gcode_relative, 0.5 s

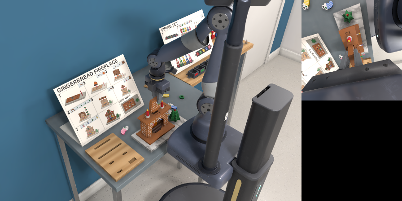R 305 79 198, 0 -1 -100, -100 -1 0, 15. Base. Camera -425 840 1060, 55 -54 -63, -70 -71 0

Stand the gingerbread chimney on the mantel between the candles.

G91 G1 X-0.5 Y-1.4 Z-15.1 A-0.1 B0.0 C-0.5 S9.9
